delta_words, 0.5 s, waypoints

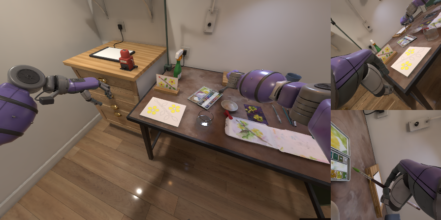R 437 404 615, 66 70 26, -9 -27 96, 0, tips 18 37 106, 19 54 108, 6 45 63, -10 43 56. L -272 333 382, 20 96 20, -69 28 -67, 32, tips 15 -23 124, 21 -70 126, 4 -70 125, -13 -71 122. Base. Camera 522, 0 72 69, 100 0 0

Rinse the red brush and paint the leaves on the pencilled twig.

R left 124 near 13 tipnear 8 ccw 8 tipleft 3t501512494i503487490m500500500r500500500 L right 0t500500500m500500500r500500500 B500500500
